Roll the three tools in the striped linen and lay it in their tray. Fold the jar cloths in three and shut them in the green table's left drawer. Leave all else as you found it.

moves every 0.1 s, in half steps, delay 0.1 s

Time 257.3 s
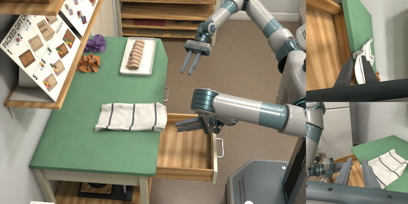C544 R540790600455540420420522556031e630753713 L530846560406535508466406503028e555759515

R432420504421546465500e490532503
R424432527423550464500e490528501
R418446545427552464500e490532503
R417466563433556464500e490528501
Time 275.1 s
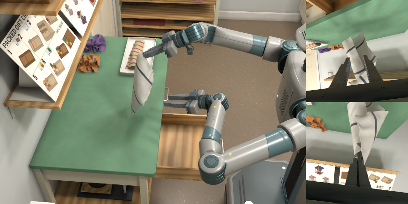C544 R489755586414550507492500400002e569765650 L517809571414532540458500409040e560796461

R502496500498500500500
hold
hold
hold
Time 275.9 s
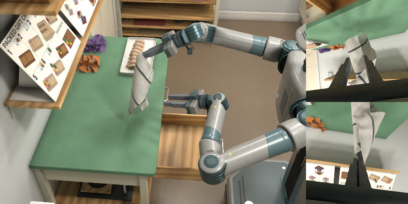C544 R488755586414550506492500400002e569765650 L517809571414532540458500409040e560796461

hold
hold
hold
hold
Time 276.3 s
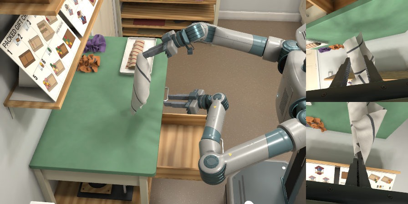C544 R489755586414550506492500400002e569765650 L517809571414532540458501409040e560797461

hold
hold
hold
hold
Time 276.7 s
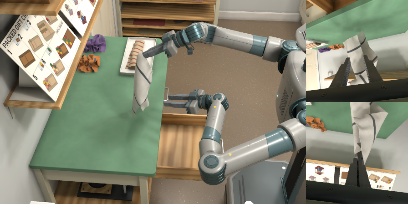C544 R489755586414550506492500400002e569765650 L517809571414532540458501409040e560797461

hold
hold
hold
hold
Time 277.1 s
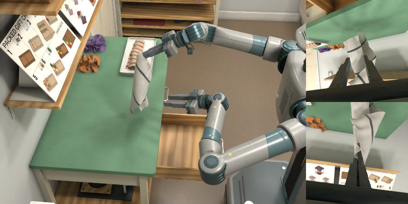C544 R489755586414550506492500400002e569765650 L517809571414532540458501409040e560797461

hold
hold
hold
hold
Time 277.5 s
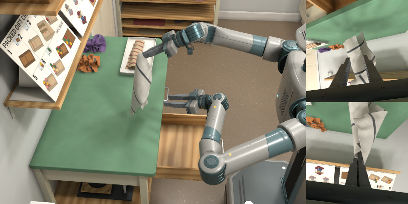C544 R489755586414550506492500400002e569765650 L517809571414532540458501409040e560797461

hold
hold
hold
hold
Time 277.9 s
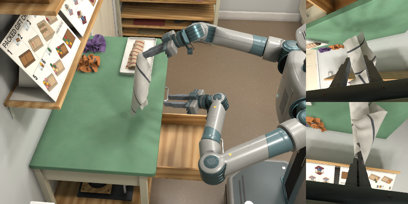C544 R489755586414550506492500400002e569765650 L517809571414532540458501409040e560797461

hold
hold
hold
hold
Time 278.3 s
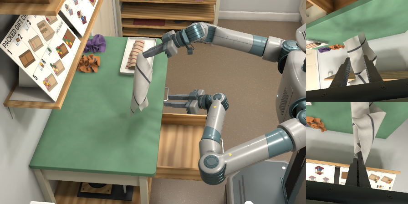C544 R489755586414550506492500400002e569765650 L517809571414532540458501409040e560797461

hold
hold
hold
hold
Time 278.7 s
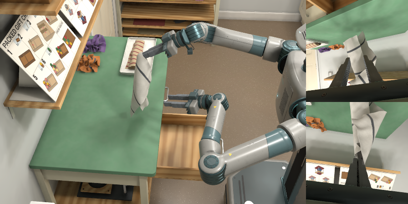C544 R489755586414550506492500400002e569765650 L517809571414532540458501409040e560797461

hold
hold
hold
hold
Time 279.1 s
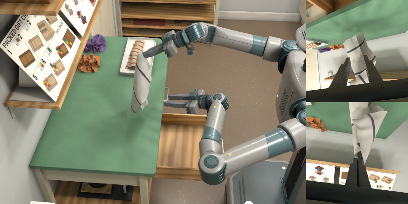C544 R489755586414550506492500400002e569765650 L517809571414532540458501409040e560797461

hold
hold
hold
hold
